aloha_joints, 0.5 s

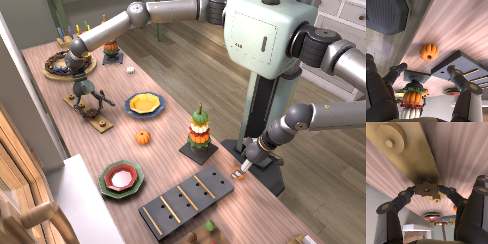R joints 95 37 -131 39 -51 54 -57, 681 -417 43, 10 41 -91, -97 25 0, 50, tips 0 -36 145, 23 98 133, 0 32 146, -23 99 132. L joints 90 76 -101 130 -57 0 -16, 423 235 62, 16 -39 -91, 93 38 0, 86, tips 0 53 145, 23 -103 129, 0 -50 147, -23 -102 129. Torso joints 662. Base. Camera 977 560 839, -48 -55 -68, -75 66 -1
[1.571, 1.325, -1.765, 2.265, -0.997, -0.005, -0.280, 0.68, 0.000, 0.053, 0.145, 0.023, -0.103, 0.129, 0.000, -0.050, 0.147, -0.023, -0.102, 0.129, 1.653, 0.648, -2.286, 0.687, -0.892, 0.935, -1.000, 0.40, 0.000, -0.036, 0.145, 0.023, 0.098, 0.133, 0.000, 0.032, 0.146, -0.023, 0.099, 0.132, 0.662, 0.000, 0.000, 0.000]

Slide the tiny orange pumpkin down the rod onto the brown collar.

[1.571, 1.326, -1.765, 2.266, -0.997, -0.006, -0.280, 0.68, 0.000, 0.053, 0.145, 0.023, -0.103, 0.129, 0.000, -0.050, 0.147, -0.023, -0.103, 0.129, 1.785, 0.729, -2.225, 0.896, -0.998, 0.824, -0.984, 0.28, 0.000, -0.026, 0.143, 0.023, 0.085, 0.142, 0.000, 0.018, 0.143, -0.023, 0.087, 0.140, 0.662, 0.000, 0.000, 0.000]
